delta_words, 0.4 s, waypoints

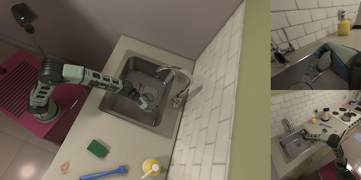R 238 1025 372, 82 56 14, 25 -12 -96, 32, tips 13 17 104, 17 62 106, 3 61 105, -10 62 102, -23 63 92. Camera 1997, 11 90 42, 99 -12 0

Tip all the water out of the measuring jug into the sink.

R left 11 down 41 away 50 tipaway 6 cw 19 tipleft 12 open 1t500500500l500500500
